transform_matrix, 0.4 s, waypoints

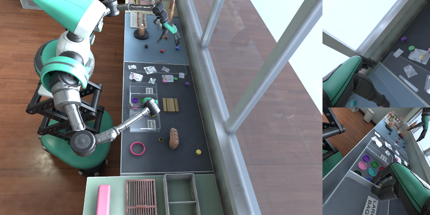R 456 -171 823, 1 4 -100, -4 100 4, 0, tips 15 40 124, 24 53 125, 6 54 125, -10 43 56, -22 42 51. L 577 346 927, 0 1 -100, -97 25 0, 96, tips 15 12 123, 21 -106 124, 4 -106 125, -13 -107 122, -28 -104 102. Base. Camera 401 -926 1827, 11 62 -78, 99 0 14
right matrix: -0.999 -0.044 0.014 0.456 -0.043 0.998 0.043 -0.171 -0.016 0.043 -0.999 0.823; gripper: 0.000; thumb: 0.015 0.040 0.124; index: 0.024 0.053 0.125; middle: 0.006 0.054 0.125; ring: -0.010 0.043 0.056; little: -0.022 0.042 0.051
left matrix: -0.248 -0.969 -0.003 0.577 -0.969 0.248 0.006 0.346 -0.005 0.004 -1.000 0.927; gripper: 0.096; thumb: 0.015 0.012 0.123; index: 0.021 -0.106 0.124; middle: 0.004 -0.106 0.125; ring: -0.013 -0.107 0.122; little: -0.028 -0.104 0.102
base: 0.000 0.000 0.000

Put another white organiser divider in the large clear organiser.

right matrix: -0.999 -0.044 -0.019 0.457 -0.045 0.998 0.043 -0.170 0.018 0.044 -0.999 0.808; thumb: 0.017 0.050 0.121; index: 0.022 0.048 0.124; middle: 0.006 0.048 0.122; ring: -0.011 0.042 0.056; little: -0.021 0.041 0.051
left matrix: -0.248 -0.969 -0.003 0.577 -0.969 0.248 0.005 0.346 -0.004 0.004 -1.000 0.927
